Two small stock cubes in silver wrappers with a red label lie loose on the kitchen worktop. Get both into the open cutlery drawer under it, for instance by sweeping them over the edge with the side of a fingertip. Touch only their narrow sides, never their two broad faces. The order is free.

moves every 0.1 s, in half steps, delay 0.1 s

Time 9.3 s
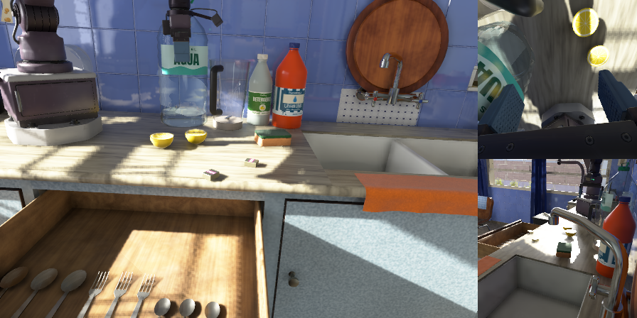C521 R459516479505600497515496401094e404430442

hold
R505508485498502500500
R516518461494504501500
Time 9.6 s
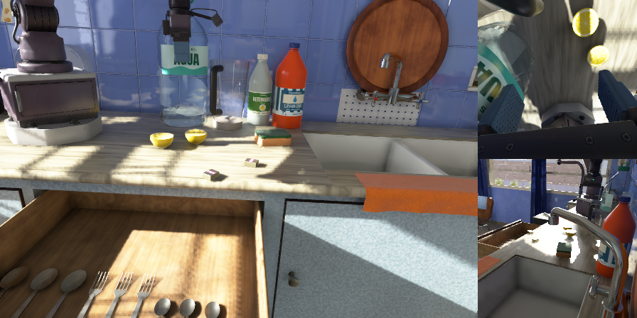C521 R459516479505600496515496401094e404430442

R525530438490506500500
R530538423487506501500
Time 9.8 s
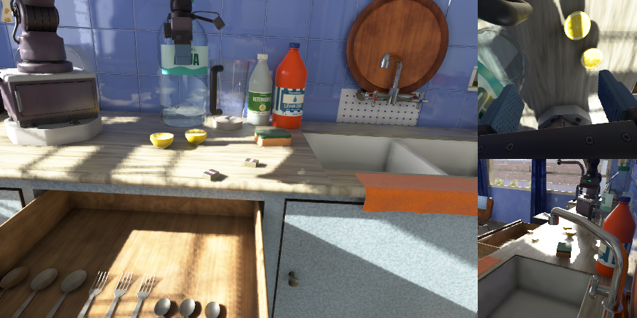C521 R461518475504600495514494401094e405431441

R534542415485508501500
R534542413485508501500
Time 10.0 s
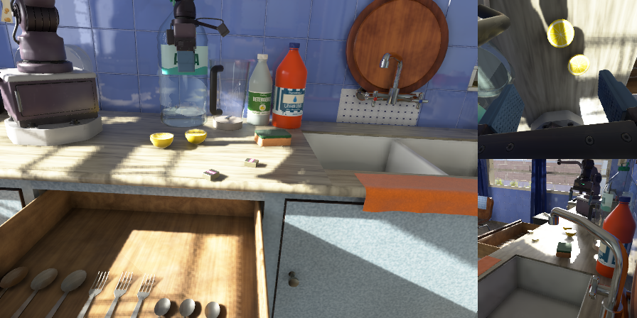C521 R465523465503599489511488401094e407434439

R533542411486508499500
R533544411486508499500
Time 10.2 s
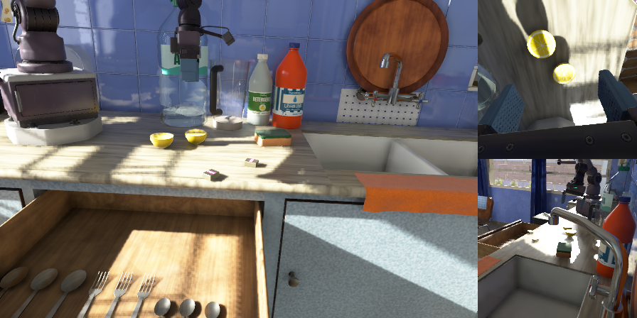C521 R469528455503599483508483402094e410437437

R534546413485508501500
R534546415485508501500
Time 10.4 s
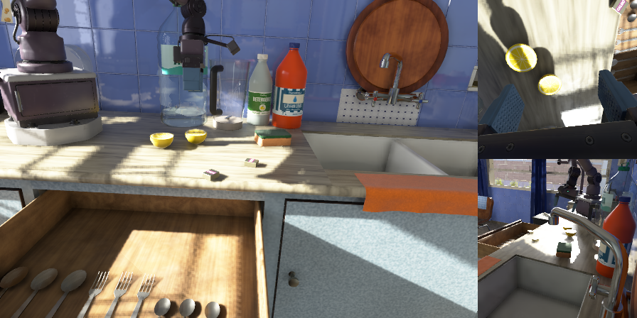C521 R472532446502598478505478403094e413440435

R534546415484508499500
R534546415484508499500
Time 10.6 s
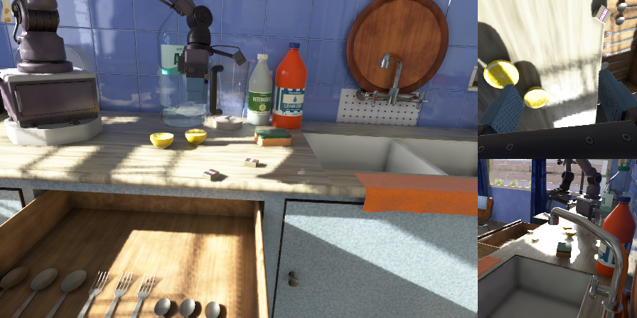C521 R475536439501597474503474403094e416445433

R534548415486508499500
R534550415486508499500
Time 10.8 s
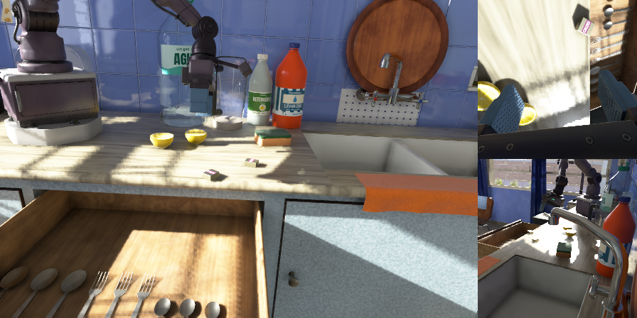C521 R479543427500595467499467405094e420450432

R533550419486506499500
R533552421485506501500
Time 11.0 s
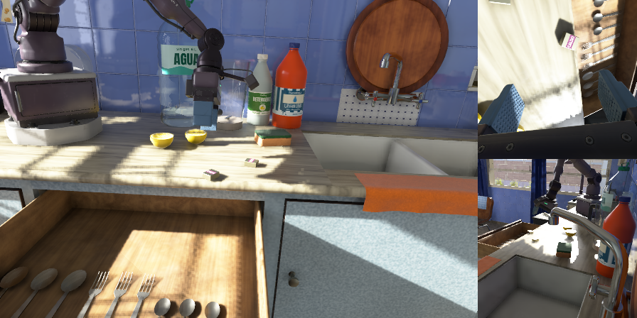C521 R483548418498593463497463407094e423456430

R527548430488506500500
R521540447490506500500
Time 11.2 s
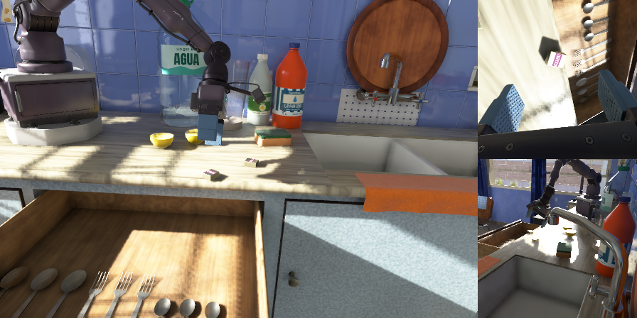C521 R486554410497591458495458409094e426463429

R515524468492504498500
R505510487
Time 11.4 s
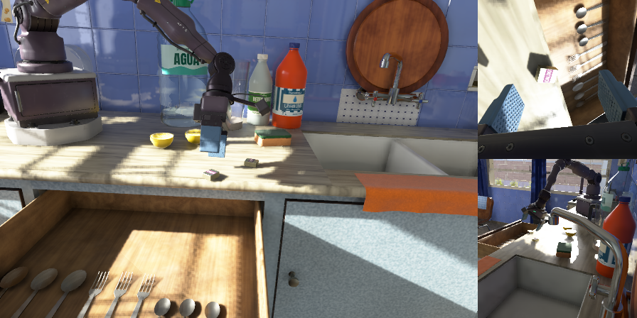C521 R488558405496589455493455411094e429469429

hold
hold
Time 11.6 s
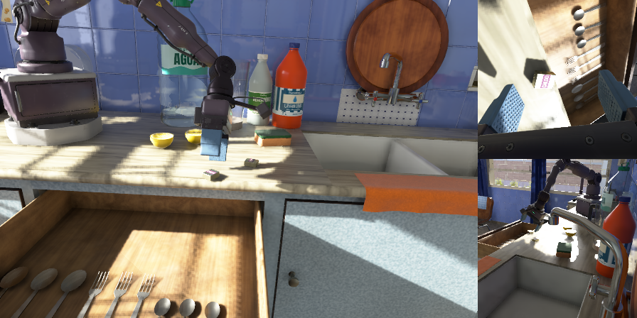C521 R488558404496589454492454411094e429471429

R502502500
R502512502500502500500
R499522504
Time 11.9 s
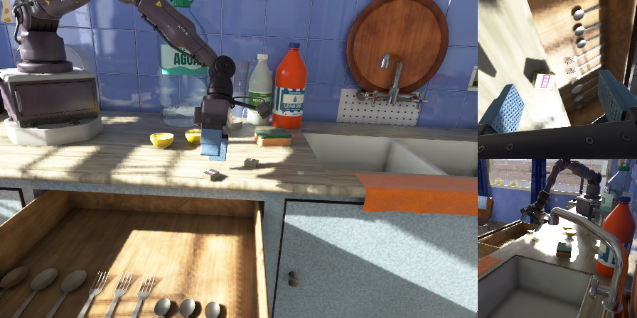C521 R488558404496589454492454411094e429471429

R496522497500502500500
R497516487
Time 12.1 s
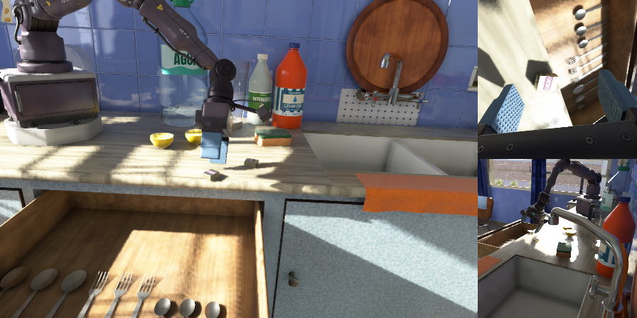C521 R488561404496589454492454412094e430473430

R498506479
R499502475
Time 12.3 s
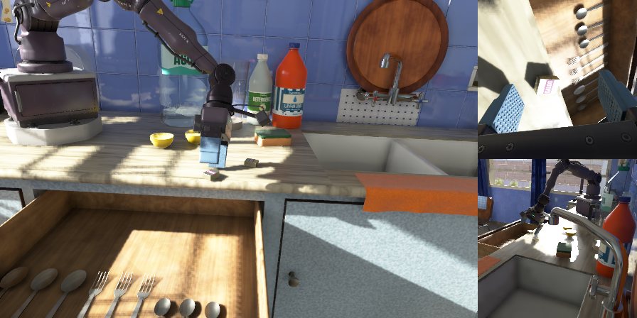C521 R488562403496589454491454412094e430474429

R497500467
R496500460e488514479
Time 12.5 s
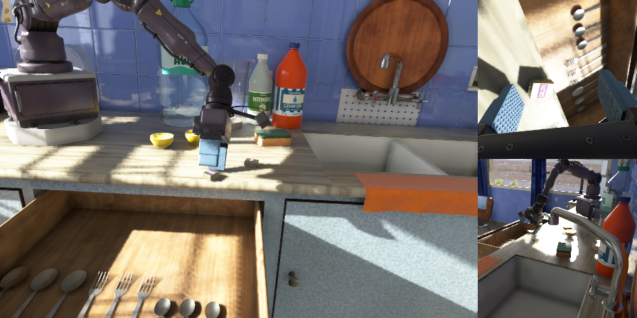C521 R488563400496589454491454412094e430475428

R494500458
R496500460
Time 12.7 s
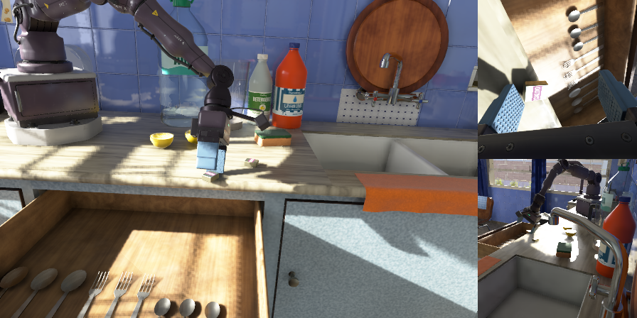C521 R487563396496589454491454412094e429476426

R499500477
R500500492
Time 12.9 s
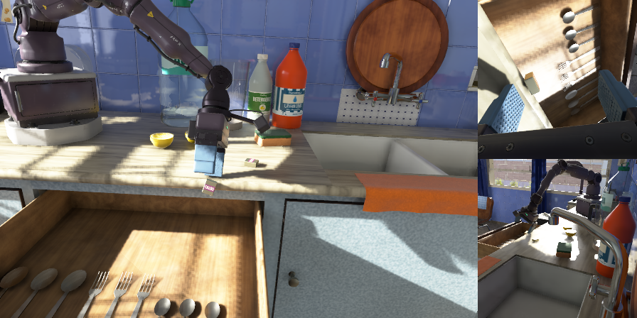C521 R487563392496589454491454412094e428477424

hold
hold
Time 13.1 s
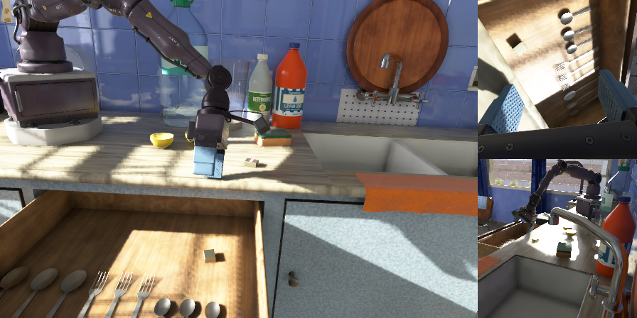C521 R487563391496589454491454412094e427478424

R509478514502504498500
R518456530503508496500
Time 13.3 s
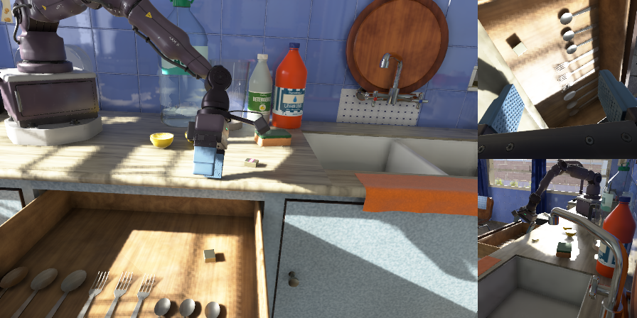C521 R487563391496589454491454412094e427478424

R534450552503512496500
R545460569505514495500
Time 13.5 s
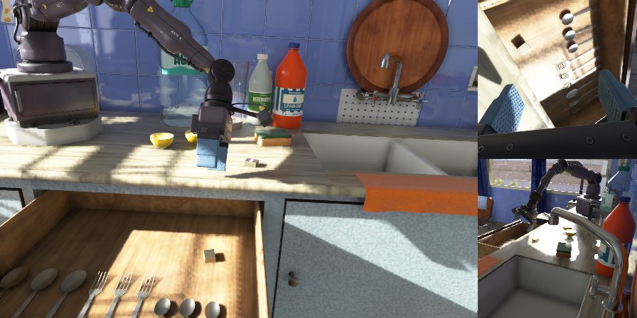C521 R489558394496589456488455411094e428475425

R553476580505514495500
R555492581505514495500
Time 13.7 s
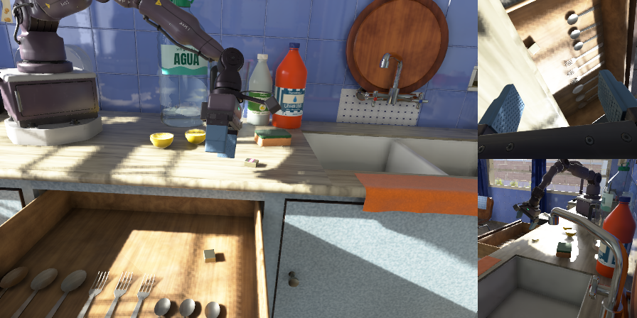C521 R492554399495590457484456411094e430474429

R555510581505516495500
R552522576503514495500
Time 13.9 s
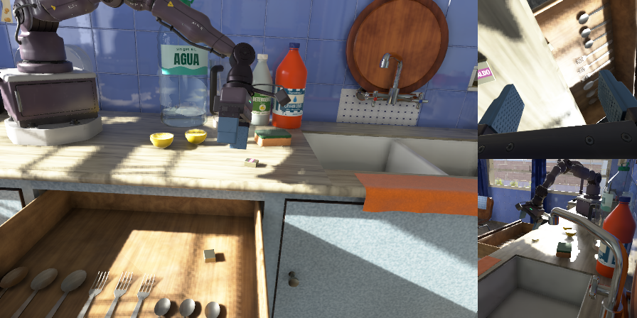C521 R498552407494591459478459412094e434477435

R538532561503510495500
R526534540503508496500
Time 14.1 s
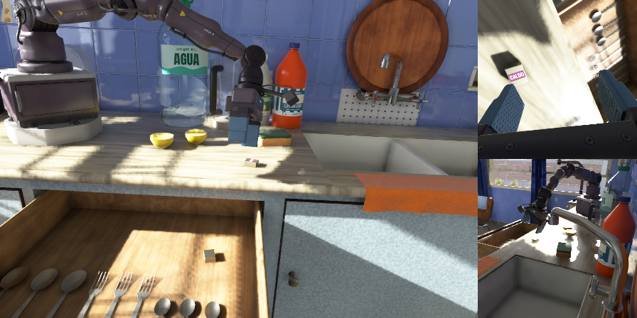C521 R505555418494592461471461413094e438483441

R514522519
hold
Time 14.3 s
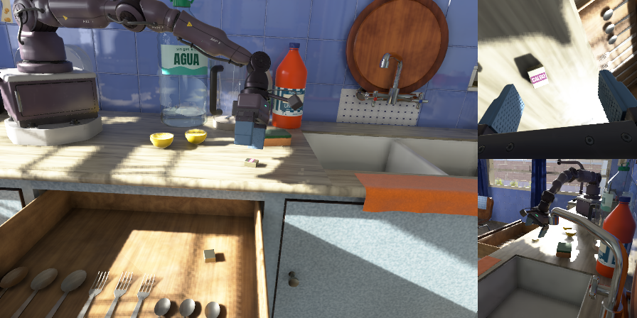C521 R508558423494592462468462413094e440489446

R500500498500500498500
hold
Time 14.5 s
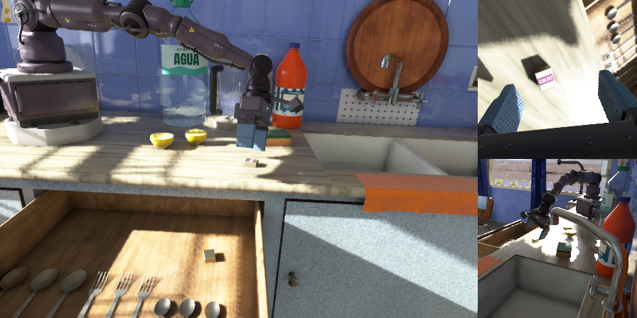C521 R509559424494592462467462413094e440491447

hold
R500512498
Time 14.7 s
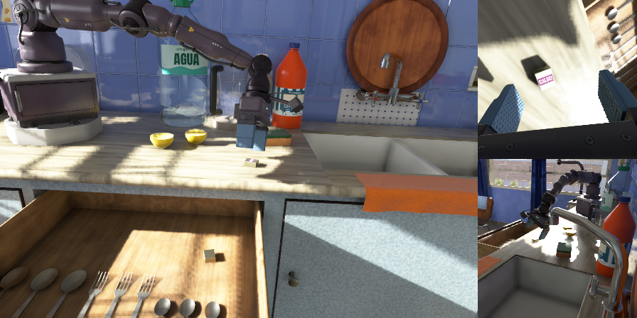C521 R509559423494593463467463413094e440490446

R499522494
R496522489
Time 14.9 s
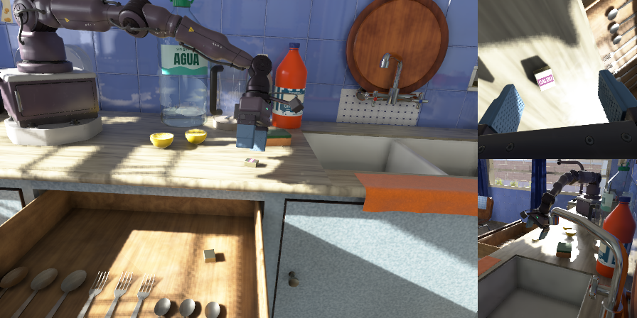C521 R509560423494593463467463413094e440491447

R493514484
R491508476
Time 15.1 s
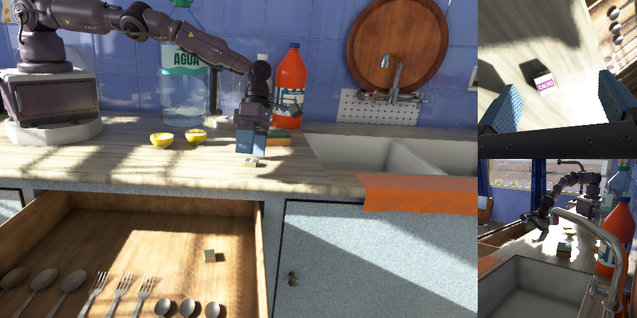C521 R508563422494593463467463413094e440493447

R490502467
R485498456
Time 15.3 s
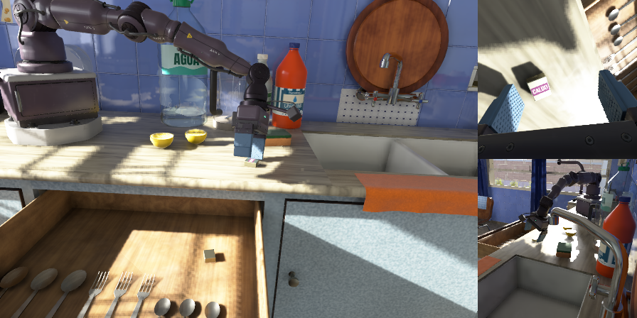C521 R507564420494593463467463413094e440493445

R480498447
R479500436
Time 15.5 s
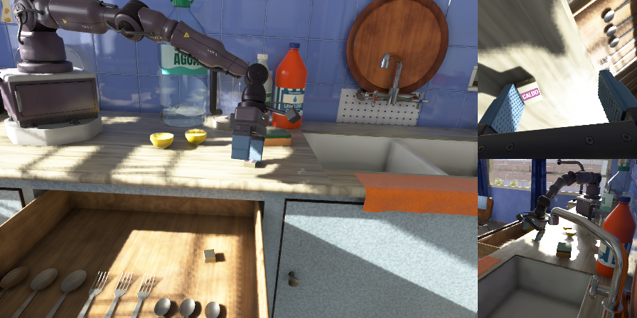C521 R506564415494593463467463413094e439492442

R476500430
R476500430
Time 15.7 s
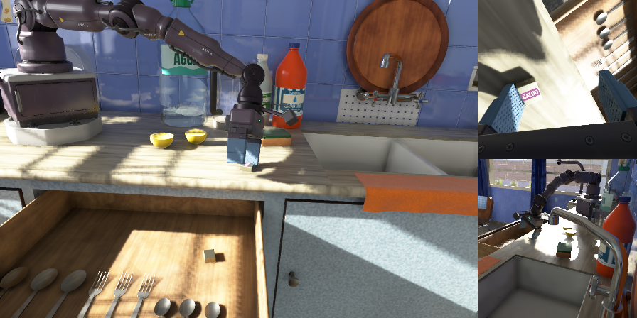C521 R504563409494593463467463413094e437491438

R475500432
R478500438
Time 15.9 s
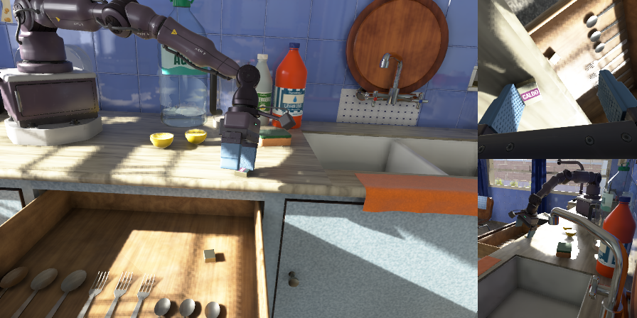C521 R501563401494593463467463413094e435491434

R482500447
R490500471
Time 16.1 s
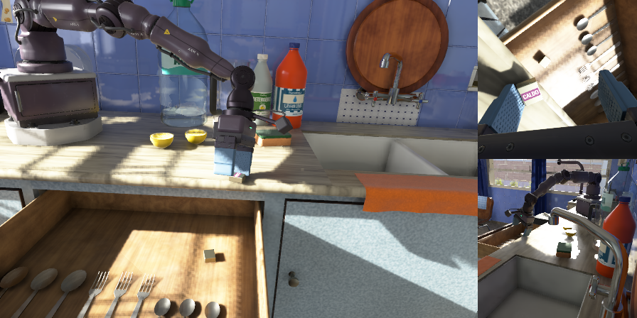C521 R499563395494593463467463413094e434491431

R496500491
R500500500
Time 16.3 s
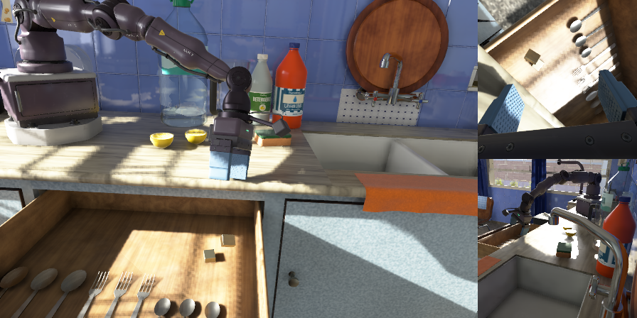C521 R497563390494593463467463413094e433492430

hold
R500496502
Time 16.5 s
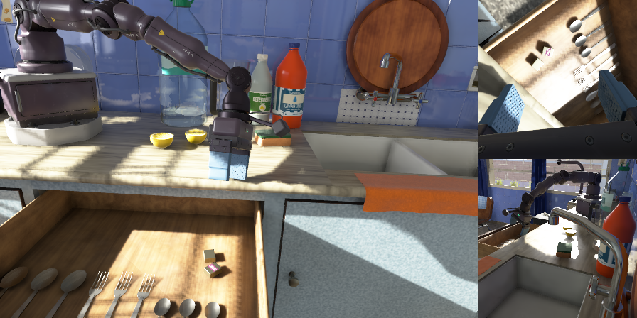C521 R497563390494593463467463413094e433492430

R494472509e491466486
R484444517
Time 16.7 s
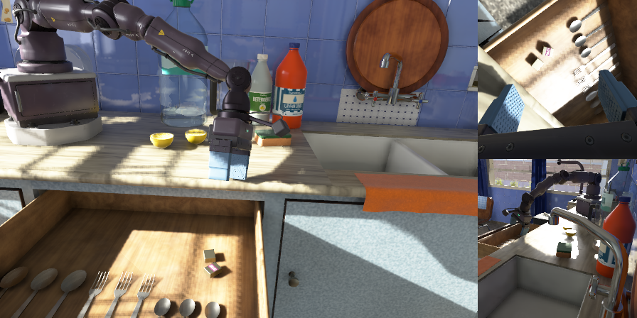C521 R497563390494593463467463413094e433491430

R471426533
R458422546
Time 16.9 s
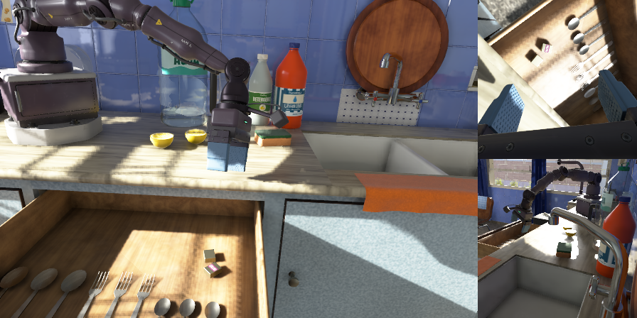C521 R496558392495593463467463413094e431484427

R450426555
R445436558
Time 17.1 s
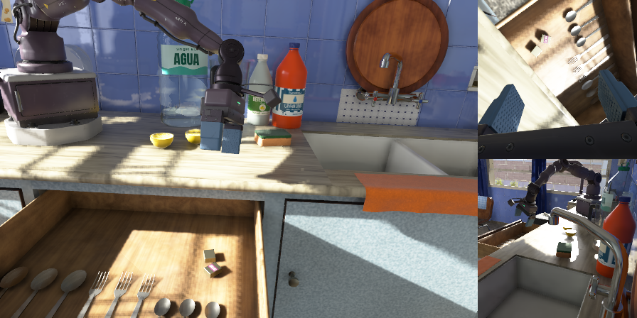C521 R491549397495592462467463413094e427471426

R451452551
R463468541
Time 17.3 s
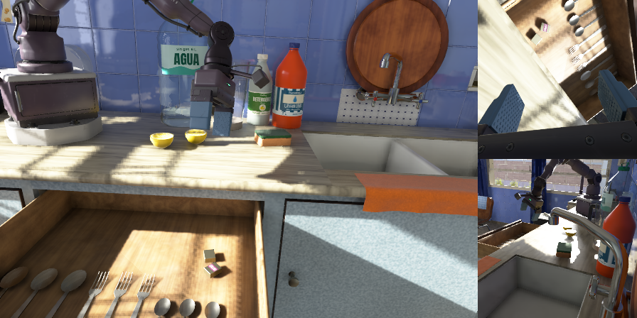C521 R485542403495592462467463413094e423460427

R481484523
R494496509
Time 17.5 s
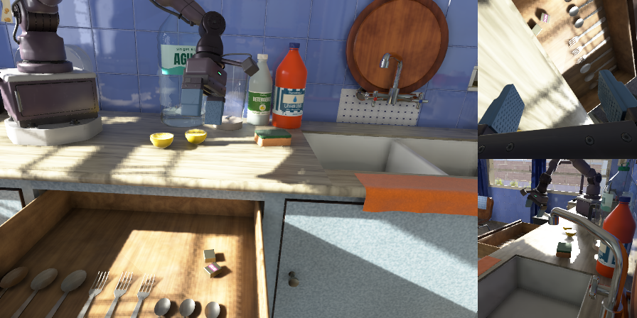C521 R482539407495592462467463413094e420454428

R500500502
hold
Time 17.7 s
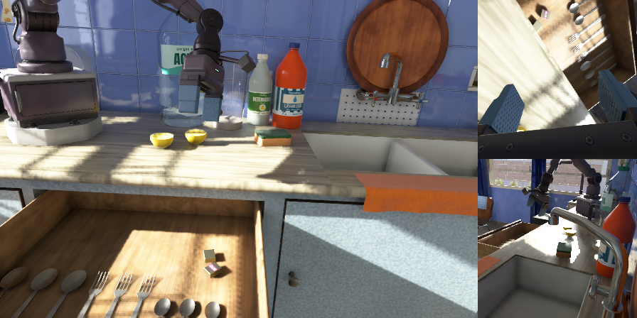C521 R480538409495592462467463413094e419453428

hold
R500500500
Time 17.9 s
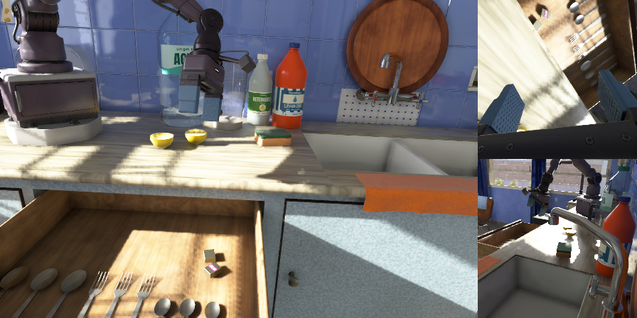C521 R480538409494593462467463413094e419453428

hold
hold
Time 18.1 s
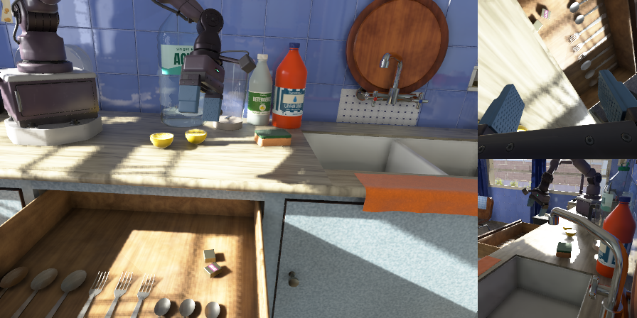C521 R480538409494593463467463413094e419453428

hold
hold
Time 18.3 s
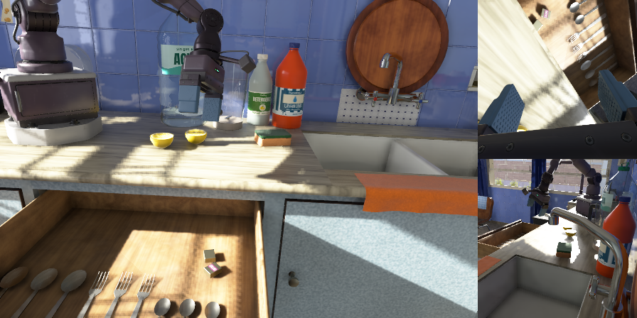C521 R480538409494593463467463413094e419453428

done
